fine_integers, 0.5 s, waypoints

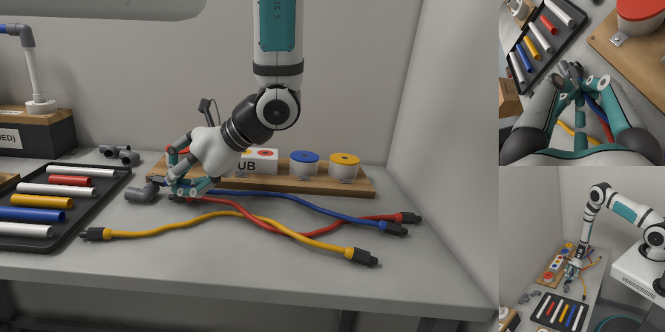R 477 190 45, -15 73 -67, 14 -66 -74, 13, tips 0 -12 144, 10 -3 143, 12 10 145, -12 10 145, -10 -3 143. Base. Camera 42 -190 321, 82 42 -39, 47 -88 4
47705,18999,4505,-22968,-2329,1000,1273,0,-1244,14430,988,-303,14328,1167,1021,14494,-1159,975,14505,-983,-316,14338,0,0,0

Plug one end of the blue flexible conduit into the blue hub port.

48423,18998,8022,-22965,-2330,999,1653,0,-1638,14672,1707,-562,14792,954,1350,14728,-1008,1313,14752,-1678,-583,14815,2,0,-1
